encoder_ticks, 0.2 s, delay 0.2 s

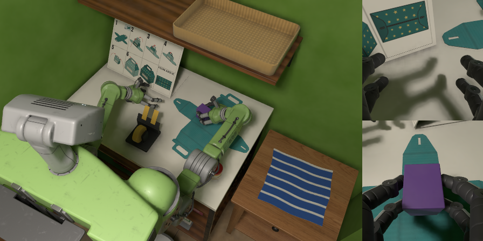R joints 9 24 52 14 79 -99 35, 681 -105 60, 24 71 -66, 95 -31 1, 40, tips 18 -27 147, 18 28 146, -18 29 146, -18 -27 146. L joints 10 -8 53 61 54 -80 71, 667 174 58, 66 -38 -64, -50 -87 0, 100, tips 18 58 146, 18 -58 147, -18 -58 147, -18 58 147. Torso joints 622. Base. Camera -136 -387 1232, 51 25 -82, 44 -90 -1
2152,2321,2634,2204,2946,924,2450,40,18,-27,147,18,28,146,-18,29,146,-18,-27,146,2159,1957,2654,2746,2668,1141,2859,100,18,58,146,18,-58,147,-18,-58,147,-18,58,147,622,0,0,2048

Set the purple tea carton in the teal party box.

2152,2336,2596,2200,2940,940,2424,25,18,-18,144,18,15,143,-18,15,143,-18,-14,143,2159,1957,2654,2746,2668,1141,2859,100,18,58,147,18,-58,147,-18,-58,147,-18,58,147,622,0,0,2048
